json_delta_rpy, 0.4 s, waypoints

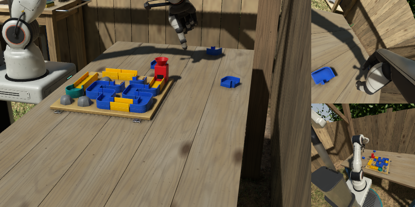R 636 285 92, 27 6 -96, -24 97 -1, 29, tips 21 32 176, 21 102 178, 9 62 105, -14 57 94, -31 56 84. Base. Camera 971 -1283 545, -26 87 -42, 96 28 -1

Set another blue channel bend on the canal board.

{"arm": {"position": {"x": 75.7, "y": 125.8, "z": -6.5}, "rotation": {"roll": 2.9, "pitch": -8.3, "yaw": 5.3}, "thumb": {"thumb_x": 0.1, "thumb_y": 0.6, "thumb_z": 0.0}, "index": {"index_x": -0.2, "index_y": -0.7, "index_z": -0.1}, "middle": {"middle_x": -0.2, "middle_y": -0.5, "middle_z": -0.4}, "ring": {"ring_x": 0.0, "ring_y": 0.0, "ring_z": -0.1}, "little": {"little_x": 0.3, "little_y": 0.0, "little_z": 0.0}}, "base": {"forward": 0.0, "left": 0.1, "turn_left": 0.0}}
